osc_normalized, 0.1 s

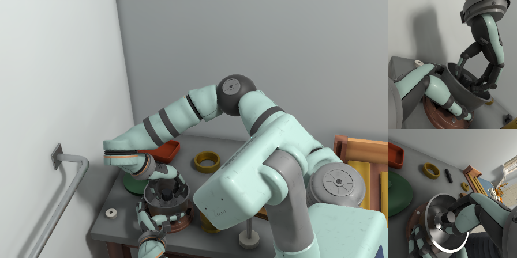R 533 -261 75, 0 0 -100, -66 -75 0, 30, tips 13 18 104, 18 60 106, 3 60 105. L 531 -246 46, -8 -98 -17, -100 8 0, 81, tips 13 13 102, 18 -98 99, 4 -96 102. Base. Camera -81 553 1072, 42 -66 -62, -86 -50 -5

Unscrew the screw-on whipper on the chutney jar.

[-0.004, 0.002, -0.002, -0.007, 0.001, -0.339, 0.26, 0.000, 0.000, 0.000, 0.000, 0.000, 0.000, 0.000, 0.000, 0.000, 0.000, 0.000, 0.000, 0.000, 0.000, 0.000, -1.00, 0.000, 0.000, 0.000, 0.000, 0.000, 0.000, 0.000, 0.000, 0.000, 0.000, 0.000, 0.000]
